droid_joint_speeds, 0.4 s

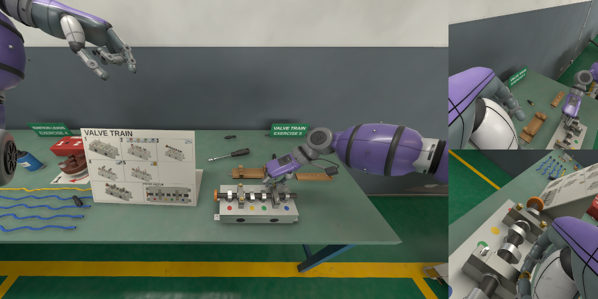R joints 97 54 -108 91 127 -50 -77, 432 -178 108, -1 3 -100, -5 100 3, 0, tips 17 36 106, 19 56 108, 6 45 63, -10 42 56. L joints 90 41 -20 73 102 -111 13, 461 224 489, -40 -49 -77, -77 64 0, 25, tips 15 -19 125, 15 -75 125, 6 -43 74, -10 -40 66. Torso joints 514. Base. Head 0 42. Camera 116 0 576, 74 0 -67, 0 -100 0

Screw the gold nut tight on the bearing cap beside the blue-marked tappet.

[0.42, 0.20, -0.63, 0.58, -0.99, 1.00, 1.90, 1.00, 0.000, 0.000, 0.000, 0.000, 0.000, 0.000, 0.000, 0.000, 0.000, 0.000, 0.000, 0.000, -0.01, 0.00, 0.00, 0.00, 0.00, 0.00, 0.00, 0.74, 0.000, 0.000, 0.000, 0.000, 0.000, 0.000, 0.000, 0.000, 0.000, 0.000, 0.000, 0.000, 0.001, 0.000, 0.000, 0.000, 0.00, 0.00]
